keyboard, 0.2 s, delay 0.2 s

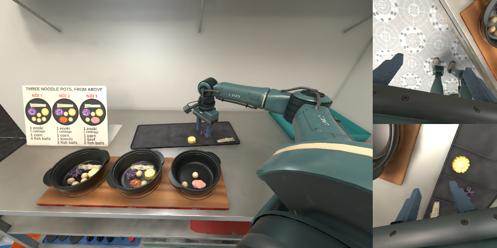R 78 412 534, -2 100 1, -59 -2 81, 53. L -499 284 128, 0 100 0, 79 0 62, 110. Base. Head -38 35. Camera 526, 0 57 82, 100 0 0

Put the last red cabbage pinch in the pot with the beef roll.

R> d9 f14 w39 e11
